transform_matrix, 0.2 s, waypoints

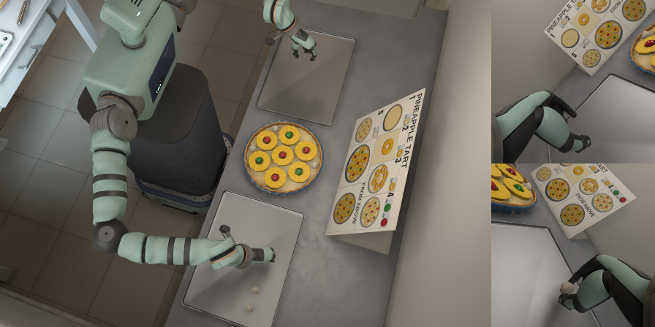R 567 -420 57, 1 0 -100, 93 36 0, 11, tips 13 23 104, 13 55 105, 6 37 59. L 503 241 135, 0 0 -100, -100 0 0, 24, tips 13 -14 105, 13 -65 106, 5 -37 62. Base. Camera 694 -605 1293, -20 34 -92, 94 32 -9
right matrix: -0.365 0.931 0.006 0.567 0.931 0.365 -0.003 -0.420 -0.005 0.004 -1.000 0.057; gripper: 0.011; thumb: 0.013 0.023 0.104; index: 0.013 0.055 0.105; middle: 0.006 0.037 0.059
left matrix: -0.005 -1.000 -0.005 0.503 -1.000 0.005 -0.001 0.241 0.001 0.005 -1.000 0.135; gripper: 0.024; thumb: 0.013 -0.014 0.105; index: 0.013 -0.065 0.106; middle: 0.005 -0.037 0.062
base: 0.000 0.000 0.000

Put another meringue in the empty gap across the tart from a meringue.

right matrix: -0.346 0.938 0.003 0.570 0.938 0.346 -0.002 -0.326 -0.003 0.002 -1.000 0.071; gripper: 0.007; thumb: 0.012 0.026 0.104; index: 0.014 0.053 0.105; middle: 0.005 0.037 0.060
left matrix: -0.005 -1.000 -0.005 0.504 -1.000 0.005 -0.002 0.241 0.002 0.005 -1.000 0.135; gripper: 0.023; index: 0.013 -0.065 0.105; middle: 0.005 -0.037 0.061
base: 0.001 0.001 0.000
